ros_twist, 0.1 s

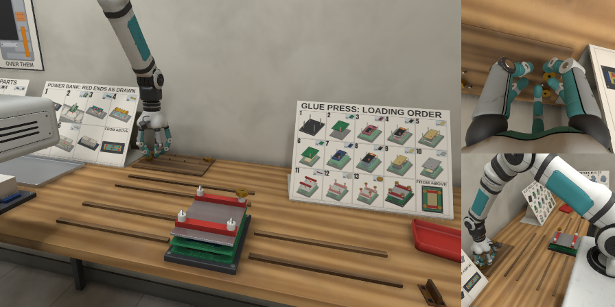R 632 -25 51, 0 0 -100, 68 74 0, 37, tips 0 -27 147, 25 -8 147, 15 21 147, -16 21 147, -26 -8 146. Base. Camera -199 -474 361, 93 19 -32, 21 -98 4

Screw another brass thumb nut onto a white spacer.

twist: {linear: {x: 0.005, y: 0.019, z: -0.005}, angular: {x: 0.12, y: 0.00, z: 0.00}}
gripper: {position: 0.037}
thumb: {thumb_x: 0.000, thumb_y: 0.000, thumb_z: 0.000}
index: {index_x: 0.000, index_y: 0.000, index_z: 0.000}
middle: {middle_x: 0.000, middle_y: 0.000, middle_z: 0.000}
ring: {ring_x: 0.000, ring_y: 0.000, ring_z: 0.000}
little: {little_x: 0.000, little_y: 0.000, little_z: 0.000}
cmd_vel: {linear: {x: 0.000, y: 0.000}, angular: {z: 0.00}}
